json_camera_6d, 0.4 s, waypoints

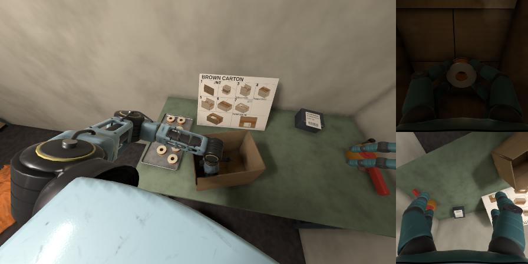R 437 85 309, 8 34 94, -88 -42 22, 112, tips 18 -66 131, 19 67 131, -19 66 131, -19 -66 131. L 56 192 664, 0 58 81, 13 81 -58, 25, tips 20 20 130, 19 -22 130, -19 -21 130, -19 19 130. Base. Head 29 54. Camera 679, 0 -58 -82
{"right": {"position": [0.437, 0.085, 0.309], "rotation": [-0.471, 0.841, -0.265, -0.879, -0.422, 0.224], "gripper": 0.112, "thumb": [0.018, -0.066, 0.131], "index": [0.019, 0.067, 0.131], "middle": [-0.019, 0.066, 0.131], "ring": [-0.019, -0.066, 0.131]}, "left": {"position": [0.056, 0.192, 0.664], "rotation": [0.992, -0.102, 0.075, 0.127, 0.808, -0.576], "gripper": 0.025, "thumb": [0.020, 0.020, 0.130], "index": [0.019, -0.022, 0.130], "middle": [-0.019, -0.021, 0.130], "ring": [-0.019, 0.019, 0.130]}, "base": [0.000, 0.000, 0.000], "head": [0.514, 0.951]}

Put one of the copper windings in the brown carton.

{"right": {"position": [0.437, 0.085, 0.309], "rotation": [-0.471, 0.841, -0.265, -0.879, -0.422, 0.224], "gripper": 0.112, "thumb": [0.018, -0.066, 0.131], "index": [0.019, 0.066, 0.131], "middle": [-0.019, 0.066, 0.130], "ring": [-0.019, -0.066, 0.131]}, "left": {"position": [0.054, 0.190, 0.664], "rotation": [0.992, -0.103, 0.074, 0.126, 0.809, -0.574], "gripper": 0.011, "thumb": [0.018, -0.006, 0.118], "index": [0.020, 0.019, 0.105], "middle": [-0.018, 0.019, 0.106], "ring": [-0.018, -0.019, 0.107]}, "base": [0.000, 0.000, 0.000], "head": [0.514, 0.951]}
